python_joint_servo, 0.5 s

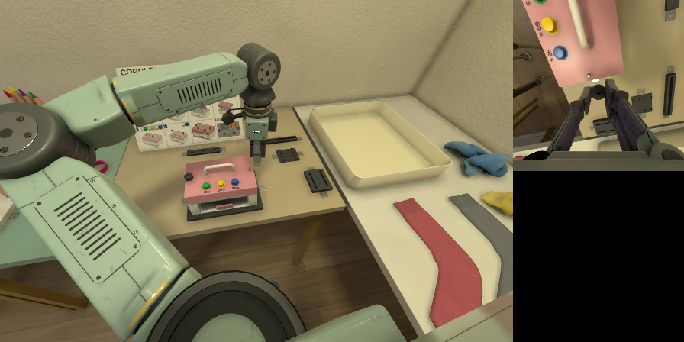R joints -40 110 78 115 68 91 -146, 620 -156 147, 1 -1 -100, 93 -36 1, 22. Torso joints 619. Base. Camera 231 -24 546, 63 -21 -75, -31 -95 0
arm.servo_j([-0.695, 1.918, 1.363, 2.001, 1.180, 1.596, -2.552])
arm.gripper.move(0.022)
torso.move(0.619)
base.move(0.000, 0.000, 0.000)

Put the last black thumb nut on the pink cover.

arm.servo_j([-0.787, 1.931, 1.366, 2.058, 1.161, 1.567, -2.705])
arm.gripper.move(0.000)
